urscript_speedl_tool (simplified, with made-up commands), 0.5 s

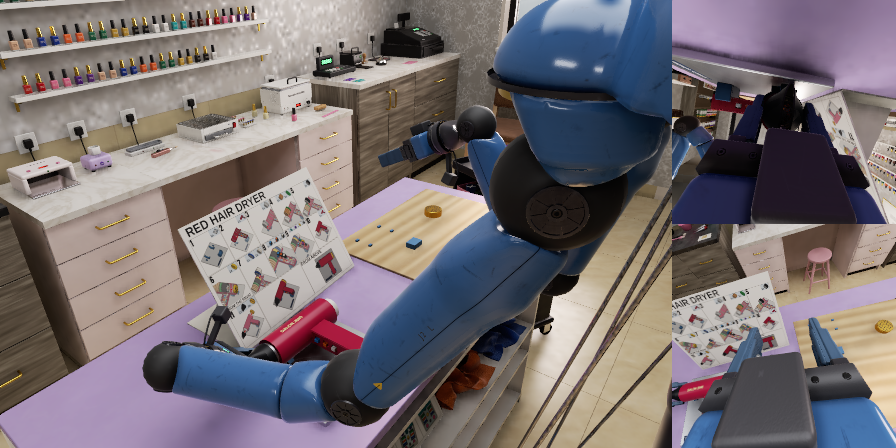R 122 384 1078, -63 47 62, 70 0 72, 68. L -172 675 730, 51 58 63, -78 1 63, 55. Base. Camera 730, -2 46 89, 100 4 0

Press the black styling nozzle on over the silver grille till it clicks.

right: speedl(in_tool([0.000, 0.000, 0.000, 0.00, 0.00, 0.00]), a=5)
right: rq_move(71)
left: speedl(in_tool([-0.005, 0.000, 0.007, 0.00, 0.00, 0.00]), a=5)
left: rq_move(134)
set_base([0.000, 0.000, 0.000])
